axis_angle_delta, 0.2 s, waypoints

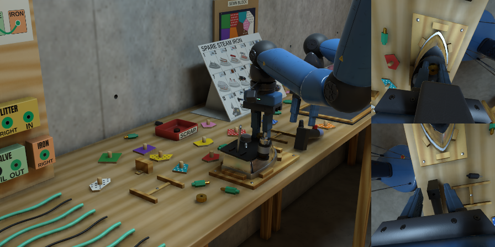R 465 -76 95, -5 26 -96, 98 17 0, 48. L 476 96 92, 0 0 -100, -98 -19 0, 22. Base. Camera -308 1007 536, 73 -60 -33, -64 -77 -2

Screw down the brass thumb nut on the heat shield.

right position: 0.0 0.1 0.0; rotation: -0.18 -0.10 0.98 0.5
left position: 0.0 0.0 0.0; rotation: 0.00 0.00 -1.00 51.5; gripper: 1.6
base: 0.0 0.0 0.0
